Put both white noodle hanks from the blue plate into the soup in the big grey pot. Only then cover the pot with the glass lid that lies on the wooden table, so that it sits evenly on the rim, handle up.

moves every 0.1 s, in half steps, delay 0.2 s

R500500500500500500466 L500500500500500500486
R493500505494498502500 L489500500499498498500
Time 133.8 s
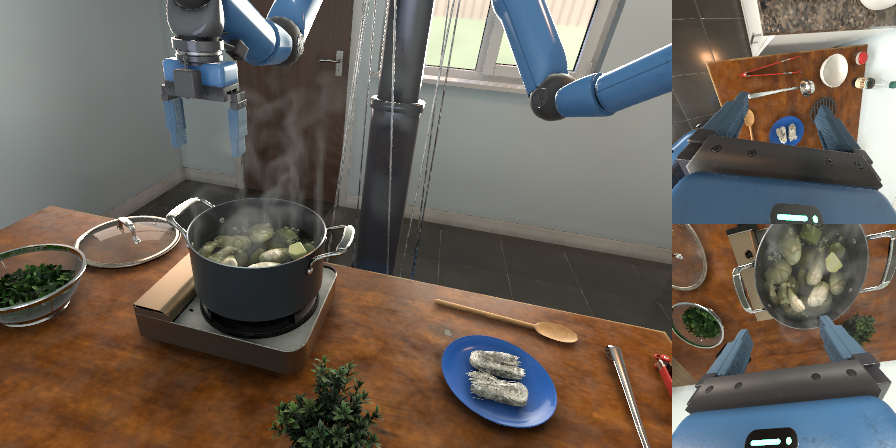C530 R453558401500600500597500474094e473523475 L657555378510591460446471421094e621540465

R483500511486492508500 L474502499500496494500
R461500528484484515500 L451506500502494489500
R438500545489476521500 L431508499501490485500
R424502559497472527500 L416508500502486482500
R418504566507468529500 L409508498501486480500
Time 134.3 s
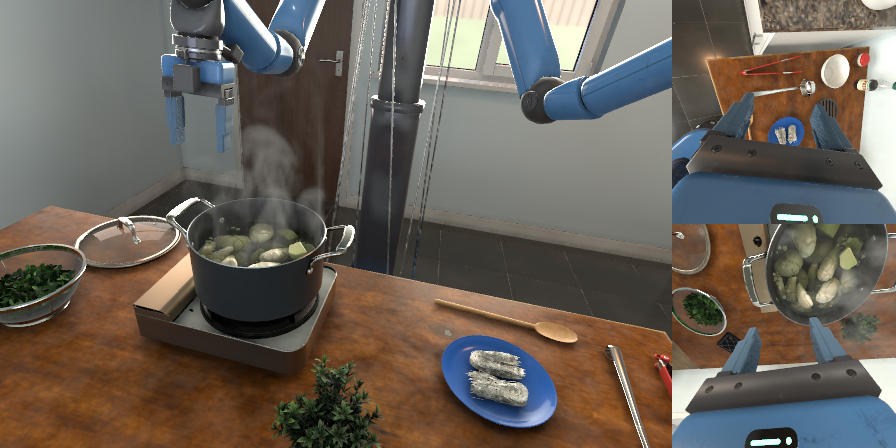C530 R447557405492599491598506482061e473529480 L649556377517591461447475419080e617542466

R414504567517466532500 L407510497500486478500
R417502568523466532500 L409512497502486478500
R420500569531468531500 L411512498503486480500
R418500572539470528500 L411512498501488480500
R419500574545470521500 L409510497501488480500
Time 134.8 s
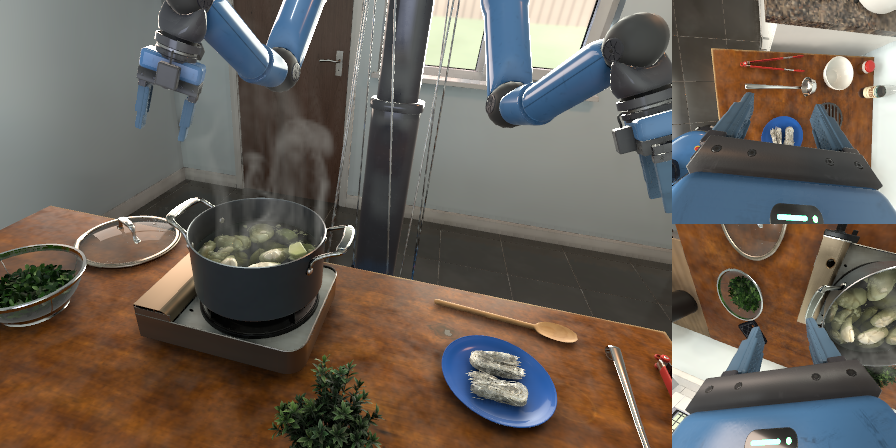C530 R426558422470595494594531512060e470539491 L626559377537586465454485412080e600546467

R420500576549474516500 L407508497501486480500
R419500574551478510500 L406508500501486480500
R419500574552482506500 L408510499503486480500
R422498575551484500500 L411510498501486480500
R425498574550488496500 L416508498502488482500
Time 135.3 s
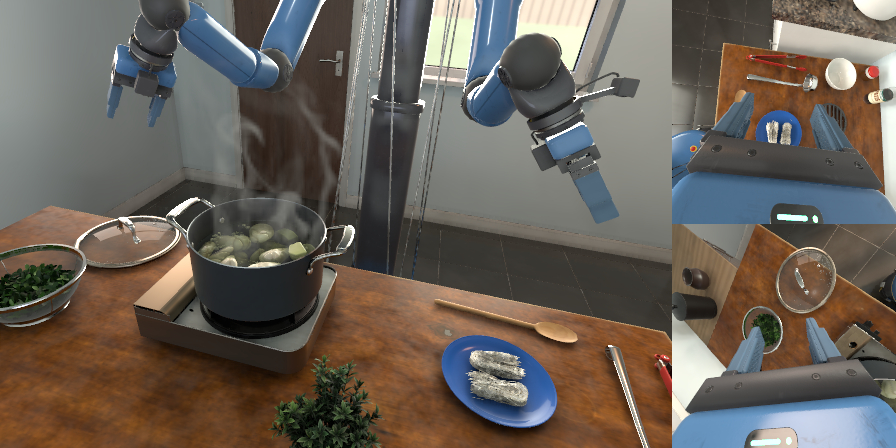C530 R402558444451584524579531553060e466540495 L599562376559576473465495406080e584543465

R428498570543488494500 L432506501501490487500
R431498565537486496500 L453504501500494489500
R443496552526486501500 L475502501
R460496537516486502500
R478498521510490503500 L501500502500500500500
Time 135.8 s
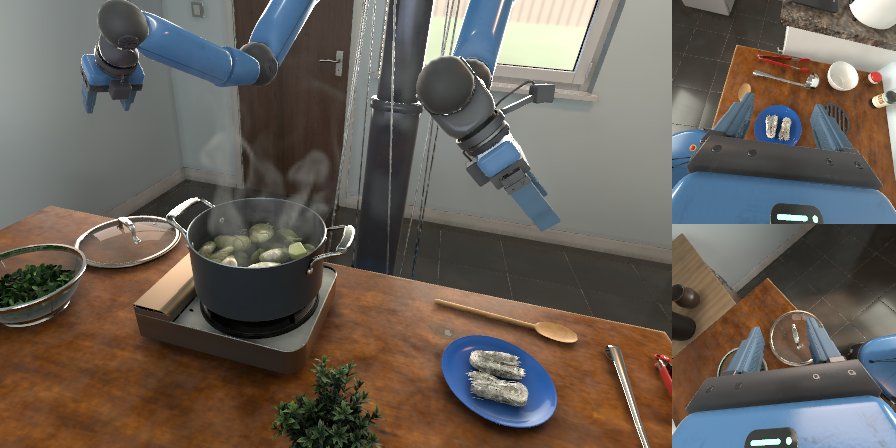C530 R381558462448570549571503570060e457537496 L580564375572567480474500404080e571535460

hold
hold
hold
hold
R500502500 L500502500
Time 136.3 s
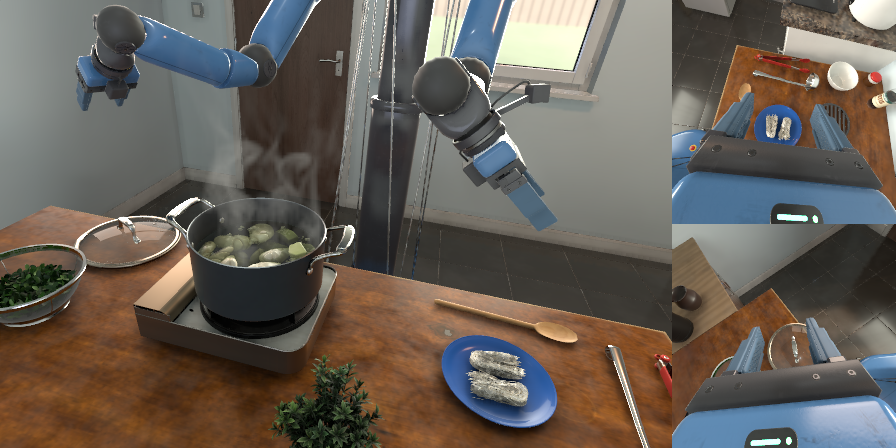C530 R377558466445567550567500574060e456539499 L580564375572567480474500404080e570534459

R501508502e500510500 L501508502e499508498
R501518502e500520500 L501516502e499520498
R500526500e500530500 L500526500e499528498
R500534500e500536500 L499536498e499534498
R500544500e500540500 L500544500e500540500
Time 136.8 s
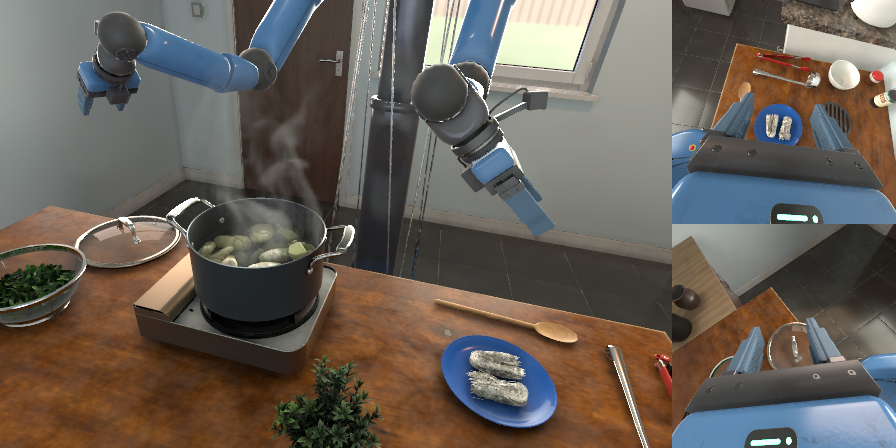C530 R377561466445567550567500574060e456541499 L580566375572567480474500404080e570536459

R500552500e501542502 L500550500e500540500
R500546500e500540500 L500546500e500540500
R500538500e500540500 L501538502e500540500
R500536500e500540500 L501536502e500540500
R501538502e500540500 L500540500e499540498
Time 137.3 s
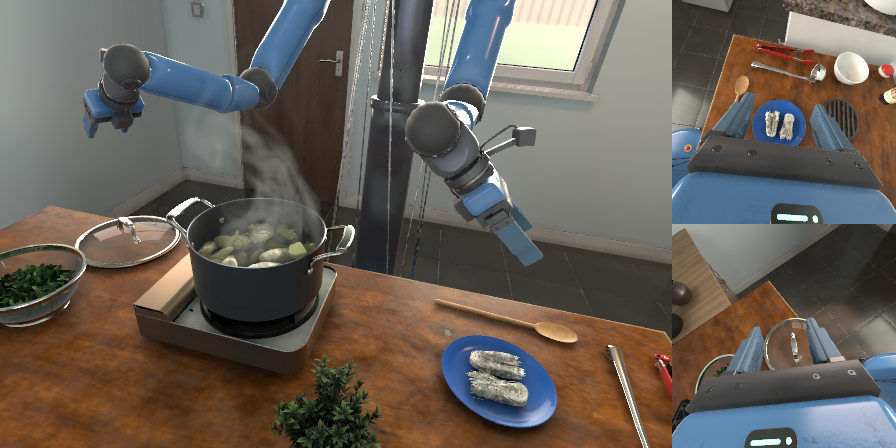C530 R377574466445567550567500574060e456552499 L580579375572567480474500404080e570547459

R501540502e500540500 L500540500e499538498
R500538500e500540500 L500538500e500538500
R500536500e499538498 L500536500e500540500
R500538500e500540500 L503538501e500540500
R500538500e500540500 L503538501e500538500
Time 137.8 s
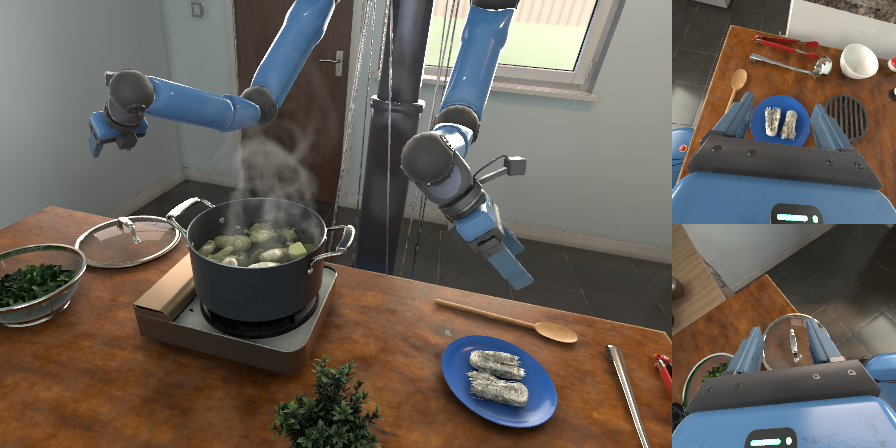C530 R377585466445567550567500574060e456563499 L580591375572567480474500404080e570558459

R502538499e500540500 L500538500e499538498
R502538499e500540500 L500540500e499538498
R501538502e500540500 L500538500e500538500
R501536502e500538500 L500536500e500538500
R500538500e500538500 L501536502e500538500
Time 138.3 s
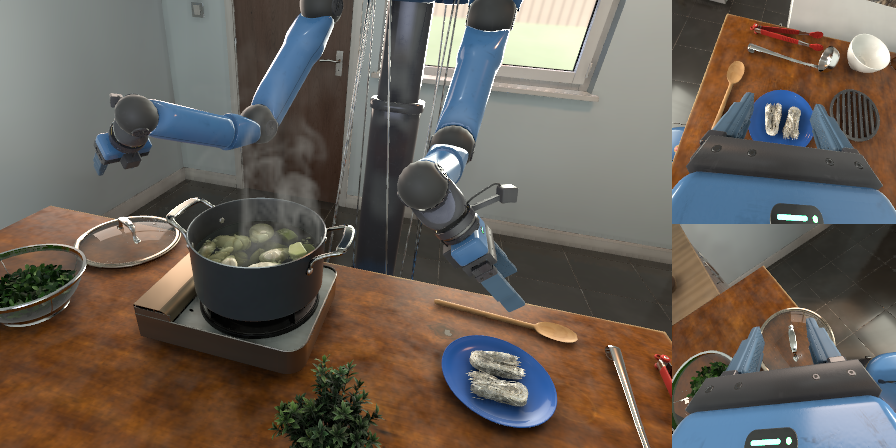C530 R377594466445567550567500574060e456574499 L580600375572567480474500404080e570569459

R500536500e499538498 L501536502e500538500
R500536500e500538500 L500536500e499538498
R500538500e500540500 L500538500e499538498
R500540500e500540500 L500540500e500538500
R501538502e500540500 L500538500e500538500
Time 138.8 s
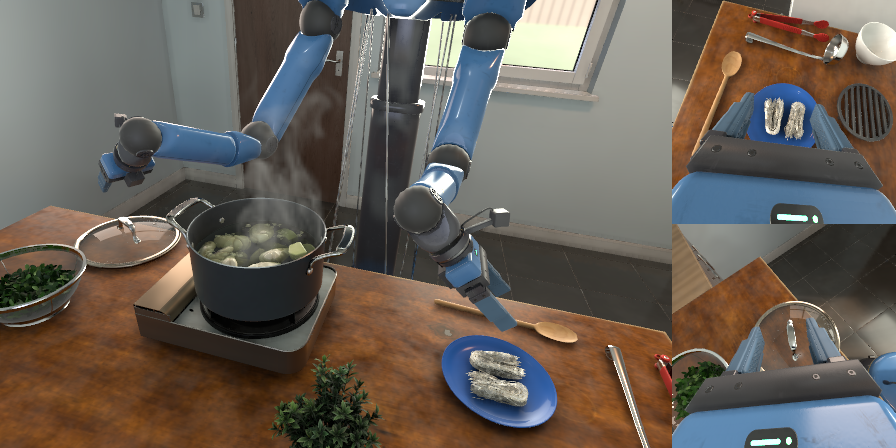C530 R377606466445567550567500574060e456584499 L580612375572567480474500404080e570580459

R501536502e500540500 L501536502e500538500
R500538500e500538500 L501538502e500538500
R500534500e499538498 L500536500e499536498
R500526500e497538499 L500528500e499536498
R500518500e497528499 L500518500e499530498
